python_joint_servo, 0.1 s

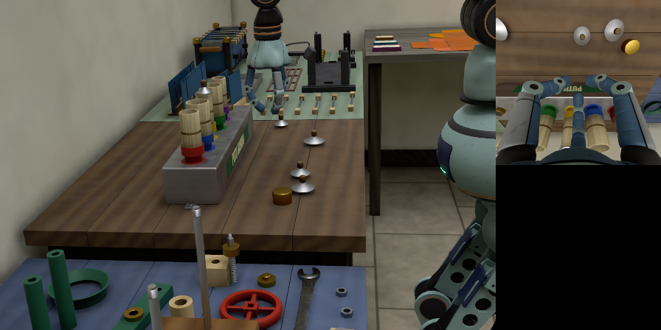R joints -7 22 108 -1 43 -52, 451 58 967, 0 0 -100, 50 87 0, 25, tips 0 -21 146, 18 10 147, -18 10 147. Torso joints 288. Base. Camera 252 1434 1352, 17 -92 -35, -98 -16 -6
arm.servo_j([-0.126, 0.376, 1.893, -0.021, 0.745, -0.913])
arm.gripper.move(0.025)
arm.move_thumb(0.000, -0.021, 0.146)
arm.move_index(0.018, 0.010, 0.147)
arm.move_middle(-0.018, 0.010, 0.147)
torso.move(0.288)
base.move(0.000, 0.000, 0.000)

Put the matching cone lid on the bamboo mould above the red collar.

arm.servo_j([-0.148, 0.384, 2.034, -0.027, 0.600, -0.884])
arm.gripper.move(0.026)
arm.move_index(0.019, 0.011, 0.147)
arm.move_middle(-0.019, 0.011, 0.147)
